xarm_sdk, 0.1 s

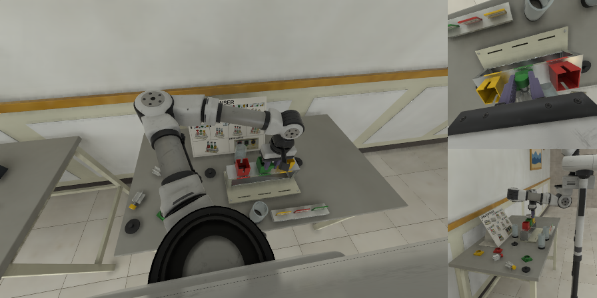R 527 -243 192, 0 0 -100, 1 100 0, 25. Base. Head -8 52. Camera 244 -11 708, 61 -9 -79, -15 -99 0
arm.set_servo_cartesian([526.8, -242.7, 192.0, -179.9, -0.2, 179.5])
arm.set_gripper_position(196)
base.move(0.0, 0.0, 0.0)
head.move(-8.4, 52.2)

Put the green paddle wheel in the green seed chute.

arm.set_servo_cartesian([526.6, -243.0, 180.4, -179.8, 0.2, 178.9])
arm.set_gripper_position(133)
